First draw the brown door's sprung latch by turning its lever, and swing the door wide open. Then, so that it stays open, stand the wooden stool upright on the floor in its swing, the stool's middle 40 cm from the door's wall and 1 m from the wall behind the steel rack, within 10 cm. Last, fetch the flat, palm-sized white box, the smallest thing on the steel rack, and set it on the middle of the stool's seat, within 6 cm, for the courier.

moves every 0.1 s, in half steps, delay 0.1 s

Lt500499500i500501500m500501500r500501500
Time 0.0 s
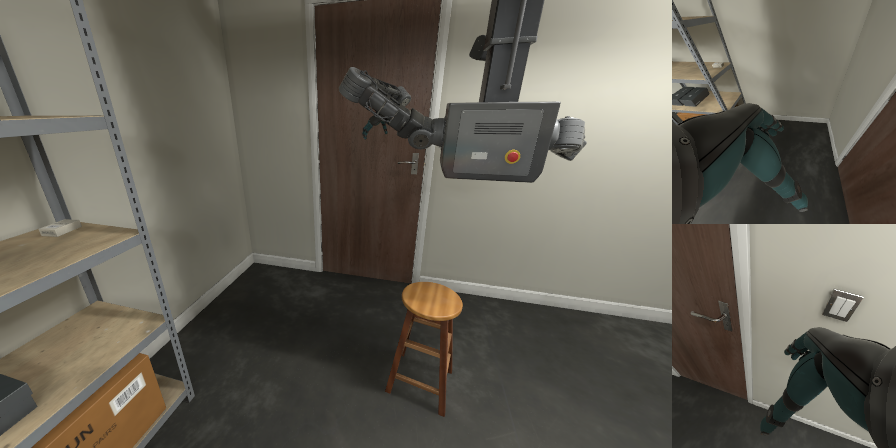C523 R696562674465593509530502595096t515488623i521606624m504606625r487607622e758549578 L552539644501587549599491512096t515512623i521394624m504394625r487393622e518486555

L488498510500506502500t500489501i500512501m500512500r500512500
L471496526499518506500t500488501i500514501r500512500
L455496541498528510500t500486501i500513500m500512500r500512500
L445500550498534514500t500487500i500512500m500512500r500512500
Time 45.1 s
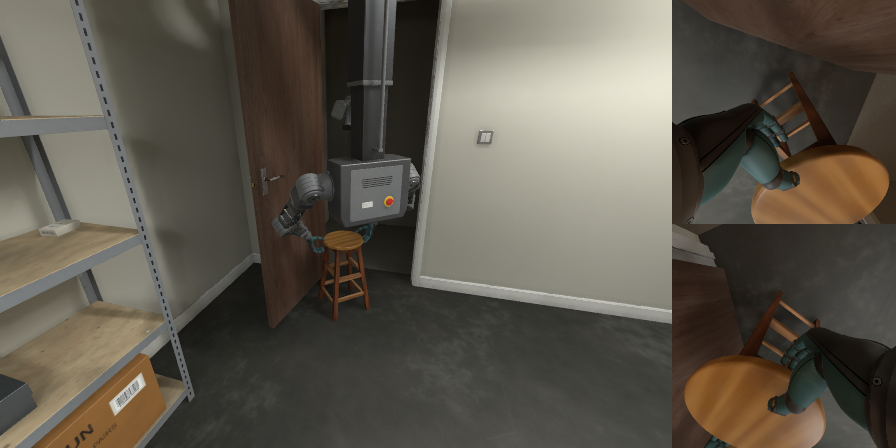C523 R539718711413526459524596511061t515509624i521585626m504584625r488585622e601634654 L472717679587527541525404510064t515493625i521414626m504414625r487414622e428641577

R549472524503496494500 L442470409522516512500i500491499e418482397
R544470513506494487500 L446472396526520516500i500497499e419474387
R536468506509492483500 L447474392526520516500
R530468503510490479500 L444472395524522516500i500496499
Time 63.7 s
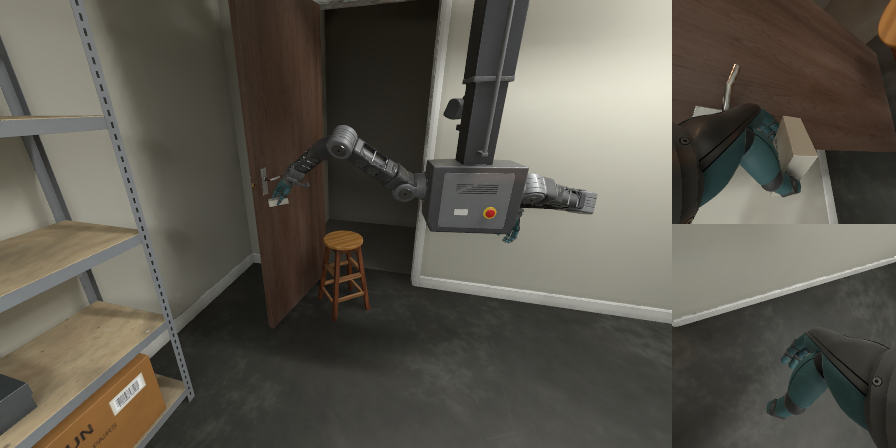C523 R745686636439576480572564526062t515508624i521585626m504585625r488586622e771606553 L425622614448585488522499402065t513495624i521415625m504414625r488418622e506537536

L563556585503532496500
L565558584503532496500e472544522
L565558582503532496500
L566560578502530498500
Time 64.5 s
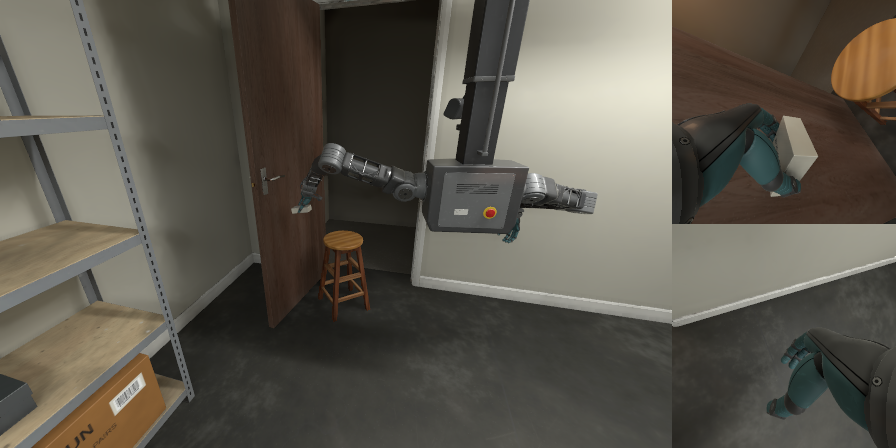C523 R745686636439576480572564526062t515508624i521585626m504585625r488586622e771606553 L453647649452586514476502403065t513495624i521415625m504414625r488418622e494559547

L573562571502528498500
L576562569504526499500
L574564567504526499500
L576564565502526500500
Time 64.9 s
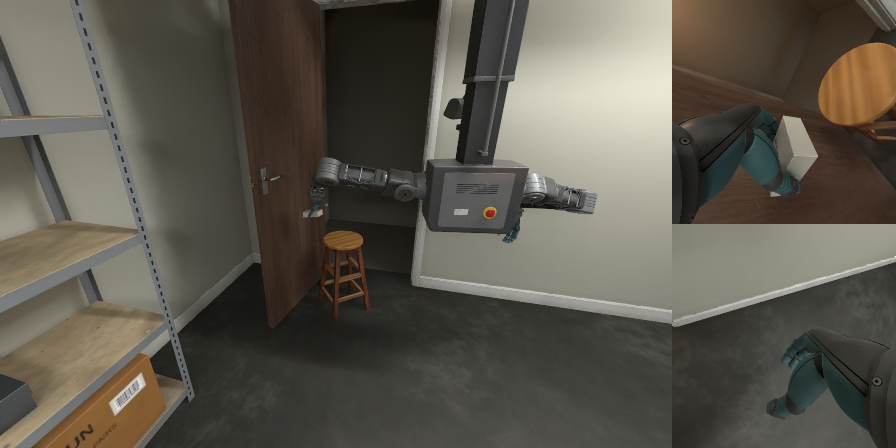C523 R745686636439576480572564526062t515508624i521585626m504585625r488586622e771606553 L468659663456586524459505409065t513495624i521415625m504414625r488418622e491575554

L579564564502526500500
L579566562504524501500
L579568560504524499500
L580568558504524501500
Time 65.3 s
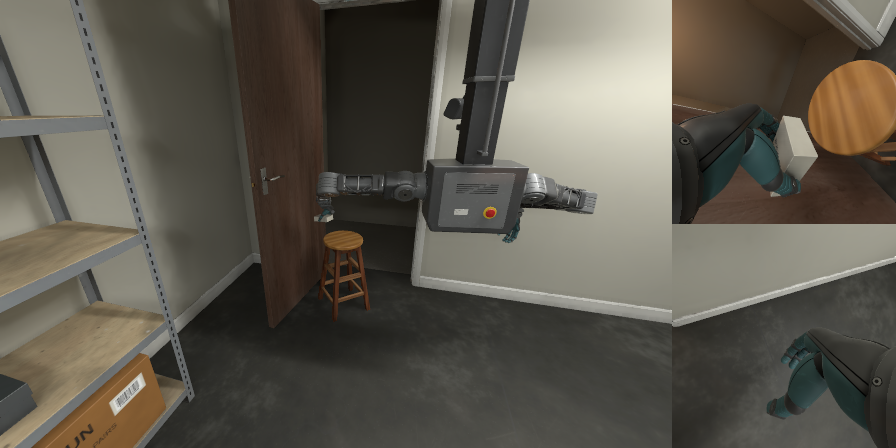C523 R745686636439576480572564526062t515508624i521585626m504585625r488586622e771606553 L484672676461586534443506418065t513495624i521415625m504414625r488418622e493591563

L580566556504522501500
L578566554506522501500
L575566547506520503500
L566564539506516503500
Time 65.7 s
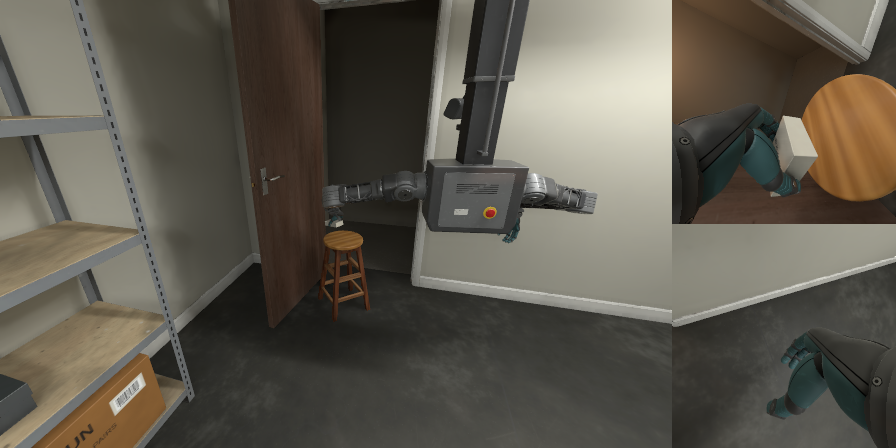C523 R745686636439576480572564526062t515508624i521585626m504585625r488586622e771606553 L500685687467584542431509428065t513495624i521415625m504414625r488418622e499608571

L558558532505514505500
L539556523507510505500
L526552514507506505500
L513550506
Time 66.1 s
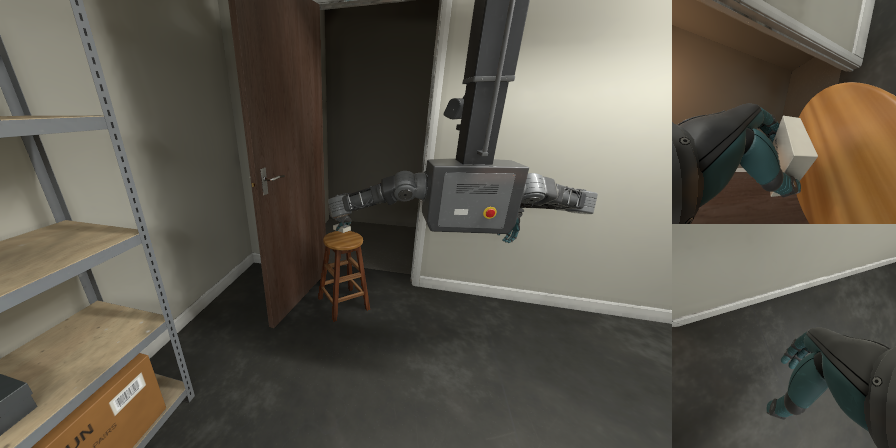C523 R745686636439576480572564526062t515508624i521585626m504585625r488586622e771606553 L511697693468581548425509435065t513495624i521415625m504414625r488418622e506620576

L506548501502502500500
L500548500
L500546500
L500538500
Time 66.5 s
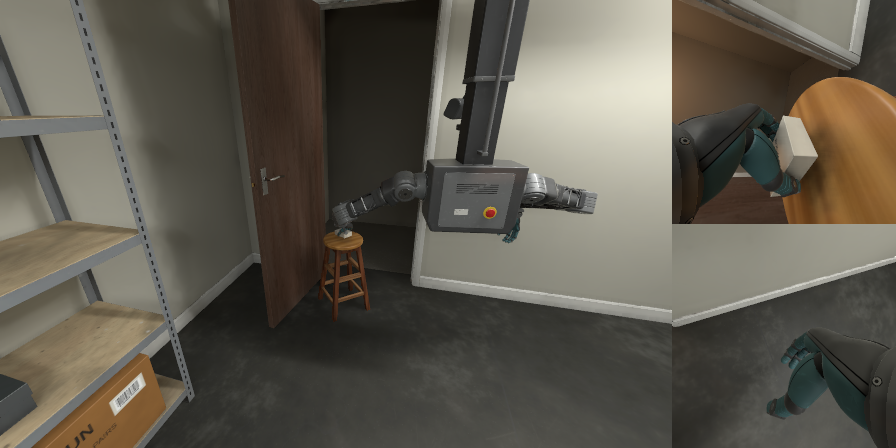C523 R745686636439576480572564526062t515508624i521585626m504585625r488586622e771606553 L512706694468581550424510436065t513495624i521415625m504414625r488418622e512629577

L500530498
L500516500
hold
hold
